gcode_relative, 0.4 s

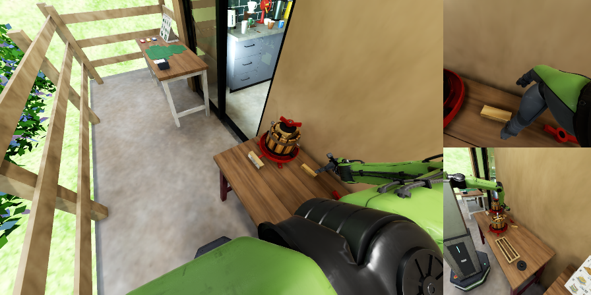R 263 -679 133, 36 1 -93, 9 -100 2, 96, tips 15 -12 123, 23 103 125, 6 106 125, -10 40 66. Base. Head -23 53. Camera 115 -29 806, 56 -24 -79, -39 -92 0

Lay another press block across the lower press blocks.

G91 G1 X-0.7 Y-6.3 Z-5.6 A-0.4 B-0.8 C1.0 S83.8
M100 (thumb) 0.0 17.1 2.0
M100 (index) 0.1 -11.7 0.7
M100 (middle) -0.2 -10.6 0.5
